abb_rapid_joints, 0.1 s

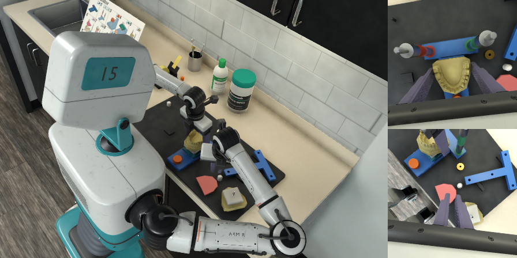R joints 90 47 -71 130 -90 90 37, 383 -116 138, 22 22 -95, 71 -71 1, 14. L joints 93 25 -88 105 -96 91 83, 454 64 76, 17 1 -98, 5 -100 0, 90. Torso joints 375. Base. Camera -187 -547 1073, 49 49 -73, 76 -64 9
T_ROB_R: MoveAbsJ [89.5,47.4,-70.8,129.6,-89.5,90.5,37.0], vmax, fine, tool0;
T_ROB_R: g_MoveTo 13.7;
T_ROB_L: MoveAbsJ [93.3,24.9,-88.1,105.1,-96.2,91.2,83.1], vmax, fine, tool0;
T_ROB_L: g_MoveTo 90.1;
Set_torso [375.3];
Set_base [0.0,0.0,0.0];

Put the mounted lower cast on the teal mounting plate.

T_ROB_L: MoveAbsJ [92.9,25.0,-88.4,105.2,-96.7,90.8,83.1], vmax, fine, tool0;
T_ROB_L: g_MoveTo 82.2;
Set_base [-0.1,0.0,0.0];
